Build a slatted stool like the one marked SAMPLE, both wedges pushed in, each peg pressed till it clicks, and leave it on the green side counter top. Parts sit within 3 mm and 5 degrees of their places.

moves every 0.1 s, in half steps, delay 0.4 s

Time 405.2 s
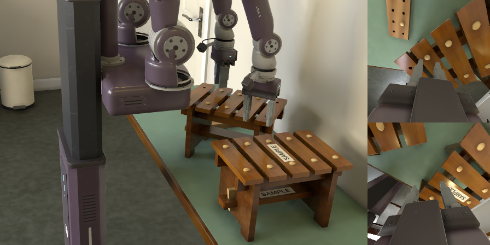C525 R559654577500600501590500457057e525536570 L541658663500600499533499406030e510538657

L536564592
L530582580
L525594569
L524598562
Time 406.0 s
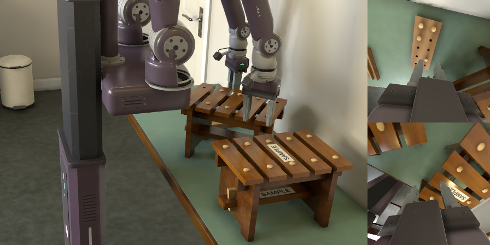C525 R559654577500600500590500457057e525536570 L558680703500600499533499406030e523562684

L508534520501500496500
hold
L500504500
hold
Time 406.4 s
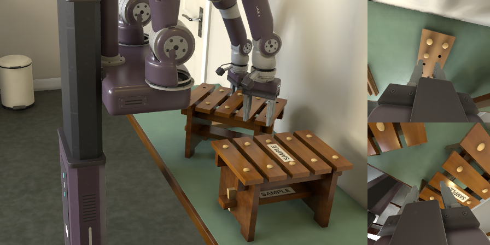C525 R559654577500600500590500457057e525536570 L562697713500600499533500406030e527581691

hold
L500498500
hold
hold
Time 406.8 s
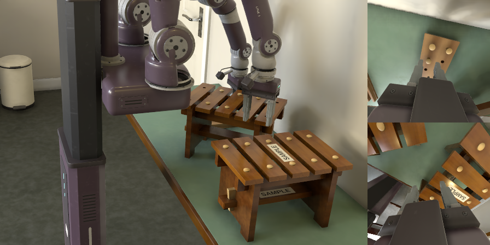C525 R559654577500600500590500457057e525536570 L562700715501600500533499406030e527586693

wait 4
L498508499
L498516499
L498520499
L498520499
L500516500
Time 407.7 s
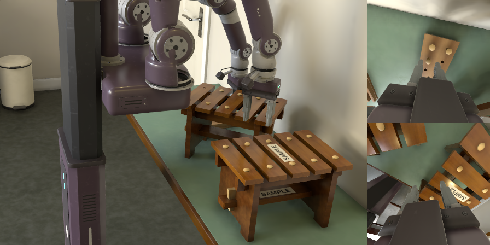C525 R559654577500600500590500457057e525536570 L563700715501600500533500406030e527586693

L498512499
L498506499
hold
hold
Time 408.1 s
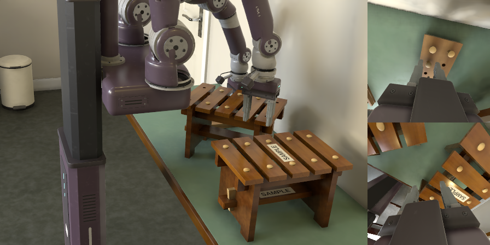C525 R559654577500600500590500457057e525536570 L563705715501600500533499406030e528590693

L498498499501500498470
hold
hold
L499498497
L499496497
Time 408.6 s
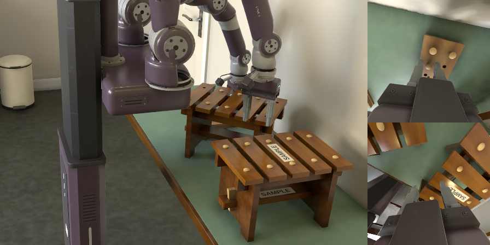C525 R559654577500600500590500457057e525536570 L563706715501600500533500406030e528592693

L498490499
L498482499
L498474499
L498470499
L498468499
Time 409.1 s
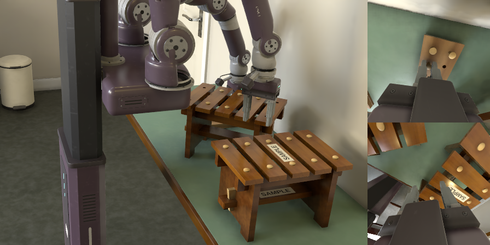C525 R559654577500600500590500457057e525536570 L563706715502600500533500406014e528592693

L499470497
L499480497
L498492499
hold
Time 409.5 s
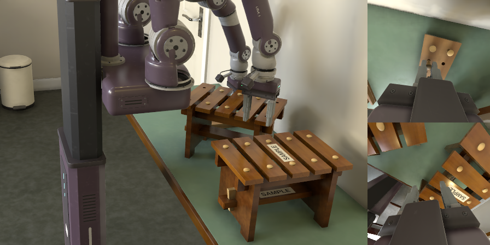C525 R559654577500600500590500457057e525536570 L563702715502600500533500406014e527587693

hold
hold
hold
L499496497
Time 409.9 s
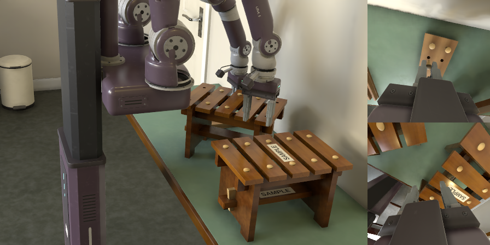C525 R559654577500600500590500457057e525536570 L562698715502600500533499406014e527584693

hold
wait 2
L495480492499500502500
L488456485500500504500
L481428476
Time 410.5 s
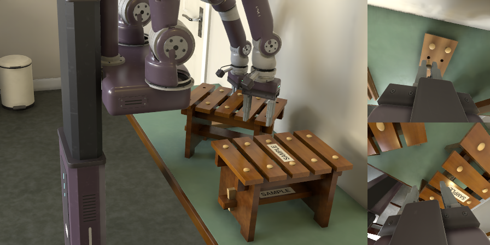C525 R559654577500600500590500457057e525536570 L563698715502600500533500406014e527584693

L473406469
L471390464
L468384460
L464386454
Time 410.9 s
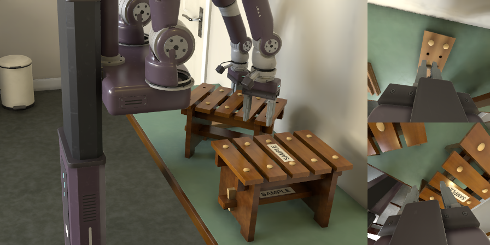C525 R559654577500600500590500457057e525536570 L561692713501600501533500406014e527579692

L456396445
L442424425
L430456408
L424480401
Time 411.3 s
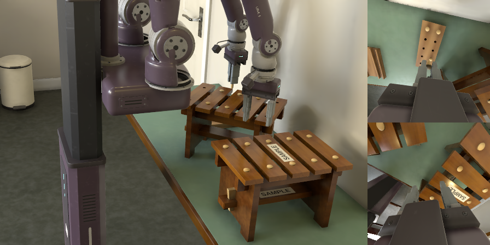C525 R559654577500600500590500457057e525536570 L555668705501600501533501406014e520558685

L423492403
L430498412
L442500427
L457500448498500499500
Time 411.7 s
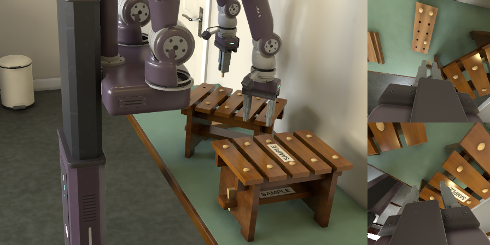C525 R559654577500600500590500457057e525536570 L543655689501600501533501406014e509540674

L470500465501500498500
L483498483
L494498493
hold
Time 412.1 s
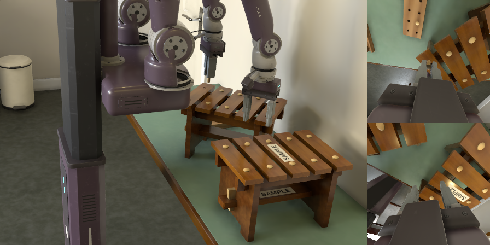C525 R559654577500600500590500457057e525536570 L530655672500600501533501406014e502534664

hold
hold
hold
hold
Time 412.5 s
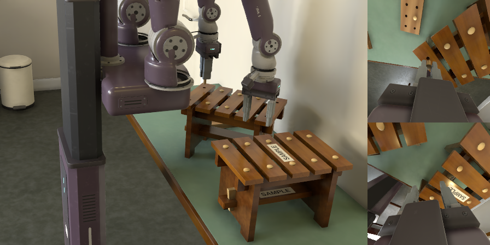C525 R559654577500600500590500457057e525536570 L527655668501600502533501406014e500533661

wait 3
L497504501
L497508501
L499508502503500499500
L499508504
L499508502
L497510501
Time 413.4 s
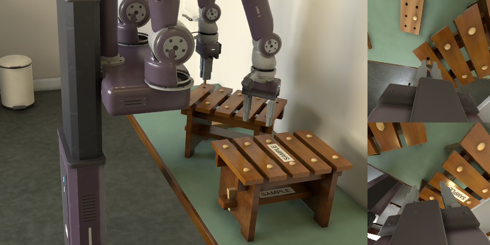C525 R559654577500600500590500457057e525536570 L527655668501600501533501406014e501533661

L498510499
L498508499
L498508499
L498510499
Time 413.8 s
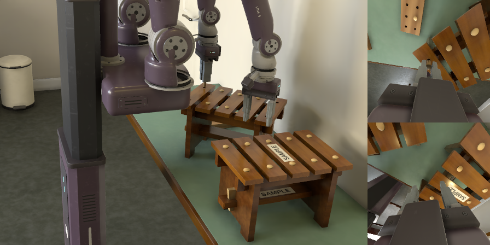C525 R559654577500600500590500457057e525536570 L527658669502600503533502406014e502535662

L498510499
L498508499
L498508499
L500510500
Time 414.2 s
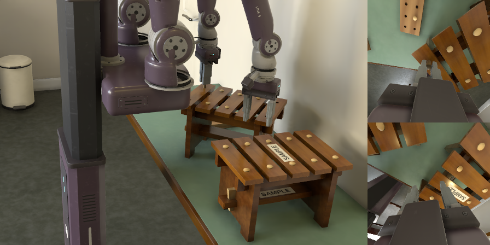C525 R559654577500600500590500457057e525536570 L527660669501600503533502406014e504537662

L500510500
hold
hold
hold
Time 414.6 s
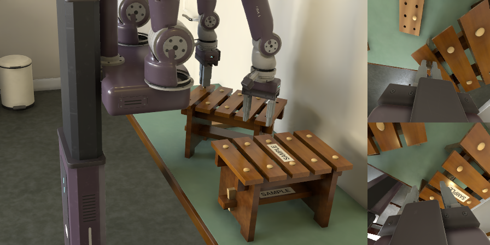C525 R559654577500600500590500457057e525536570 L527662669502600503533502406014e505538662

L498498499
hold
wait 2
L498498499500500500510
L498498499500500500508
